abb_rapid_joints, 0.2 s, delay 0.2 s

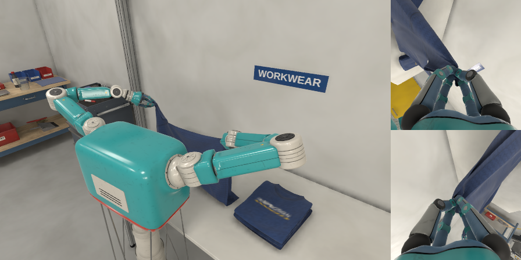R joints 98 88 -102 140 34 -29 -20, 442 -199 379, 67 51 -54, -63 77 -6, 0, tips 0 -3 122, 7 0 128, 0 10 126, -6 0 127. L joints 104 110 -96 129 -60 24 76, 444 297 485, 66 -60 -46, 67 74 1, 0, tips 0 2 123, 7 0 125, 0 -10 126, -7 0 126. Torso joints 559. Base. Camera -490 -671 1014, 71 51 -48, 56 -83 -4
T_ROB_R: MoveAbsJ [98.3,88.3,-102.3,140.3,34.3,-29.5,-20.0], vmax, fine, tool0;
T_ROB_R: g_MoveTo 0.0;
T_ROB_R: Set_thumb [0.0,-2.8,121.9];
T_ROB_R: Set_index [7.5,0.0,128.1];
T_ROB_R: Set_middle [0.0,10.5,126.5];
T_ROB_R: Set_ring [-5.6,0.0,127.1];
T_ROB_L: MoveAbsJ [104.2,109.9,-96.4,128.8,-60.0,23.8,76.0], vmax, fine, tool0;
T_ROB_L: g_MoveTo 0.0;
T_ROB_L: Set_thumb [0.0,2.4,122.8];
T_ROB_L: Set_index [7.3,0.0,125.0];
T_ROB_L: Set_middle [0.0,-10.0,126.3];
T_ROB_L: Set_ring [-7.0,0.0,126.4];
Set_torso [559.3];
Set_base [0.0,0.0,0.0];

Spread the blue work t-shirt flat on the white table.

T_ROB_R: MoveAbsJ [105.6,83.5,-100.7,134.0,38.7,-36.6,-24.8], vmax, fine, tool0;
T_ROB_R: Set_thumb [0.0,18.1,105.8];
T_ROB_R: Set_index [-35.3,0.0,93.5];
T_ROB_R: Set_middle [0.0,-28.5,92.6];
T_ROB_R: Set_ring [33.8,0.0,94.0];
T_ROB_L: MoveAbsJ [112.0,103.0,-97.5,122.9,-82.3,23.9,100.1], vmax, fine, tool0;
T_ROB_L: Set_thumb [0.0,-20.8,104.7];
T_ROB_L: Set_index [-28.1,0.0,94.2];
T_ROB_L: Set_middle [0.0,29.1,93.6];
T_ROB_L: Set_ring [31.2,0.0,93.6];
